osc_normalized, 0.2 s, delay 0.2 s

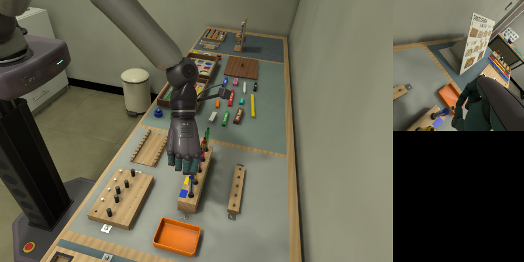R 655 -127 162, 0 0 -100, 35 -94 0, 0, tips 17 40 106, 19 52 108, 7 43 73, -10 40 65, -21 39 59. Base. Camera 752 -544 649, -16 75 -64, 97 25 5

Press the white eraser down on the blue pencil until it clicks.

[0.019, 0.007, -0.036, 0.000, 0.000, 0.000, 1.00, 0.000, 0.000, 0.000, 0.000, 0.000, 0.000, 0.000, 0.000, -0.007, 0.000, 0.006, -0.006, -0.001, 0.007, -0.010, 0.000, 0.000, 0.000]
